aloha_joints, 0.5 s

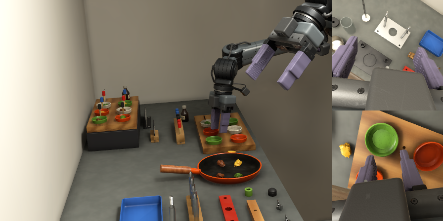R joints -4 19 2 89 -58 -63 35, 403 -303 70, 17 7 -98, 38 -92 0, 41. L joints -2 1 16 137 4 -90 -2, 462 383 420, 67 22 -71, 31 -95 0, 94. Torso joints 630. Base. Camera 792 1320 673, -12 -95 -30, -99 15 -7
[-0.041, 0.016, 0.287, 2.394, 0.074, -1.572, -0.038, 1.00, -0.077, 0.325, 0.038, 1.557, -1.004, -1.103, 0.607, 0.43, 0.630, 0.000, 0.000, 0.000]

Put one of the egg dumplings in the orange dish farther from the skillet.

[-0.040, 0.014, 0.288, 2.394, 0.074, -1.573, -0.040, 1.00, 0.128, 0.156, -0.001, 1.345, -1.337, -1.501, 0.517, 0.43, 0.630, 0.000, 0.000, 0.000]
